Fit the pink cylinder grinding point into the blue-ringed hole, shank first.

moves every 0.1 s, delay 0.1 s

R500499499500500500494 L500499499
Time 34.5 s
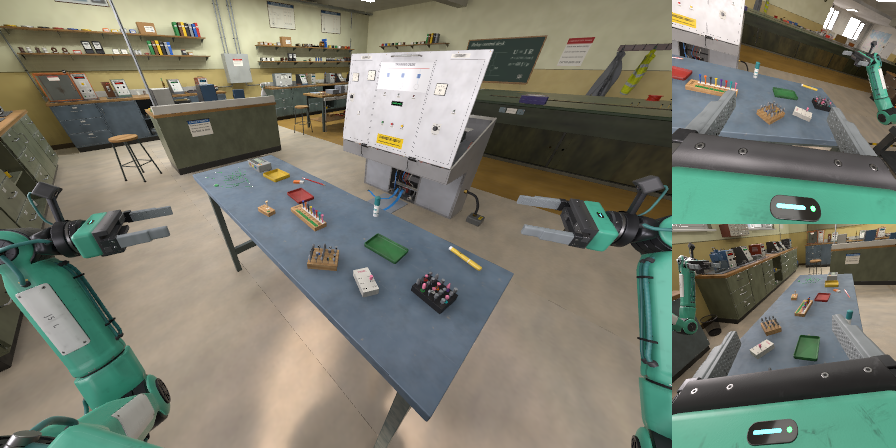C536 R604568356412507547546492588110e631622262 L411568351586507550551486415110e399642287

R494502500500499498500
R484507501499497495487
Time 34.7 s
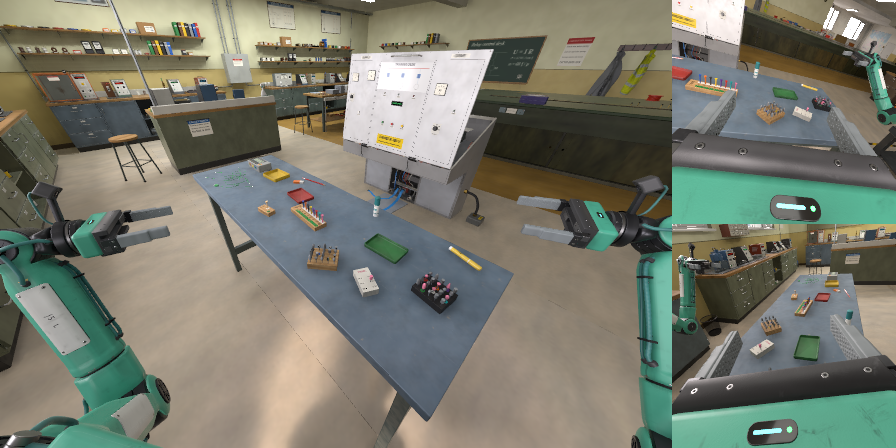C536 R603568356412508546546492589104e631622262 L411568351586507550551486415110e399642287

R472512502498494492500
R462517503497492489487
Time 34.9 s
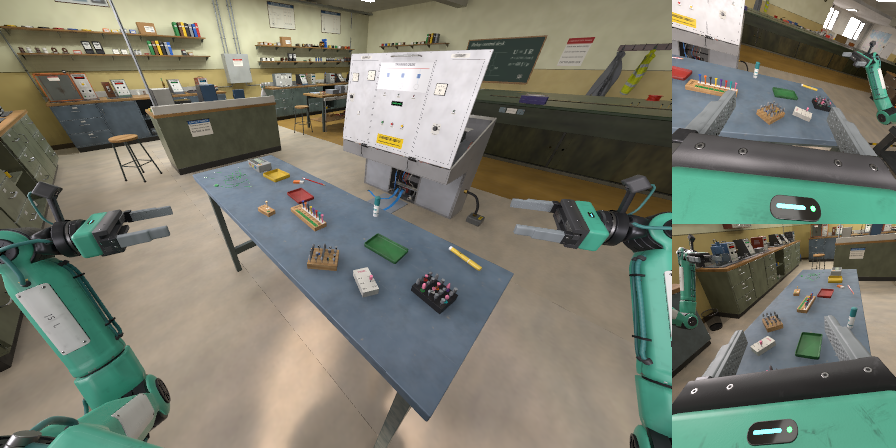C536 R597571357411514543542491590093e631622263 L411568351586507550551486415110e399642287

R456521503497491487500
R453522504497491486488e491495519
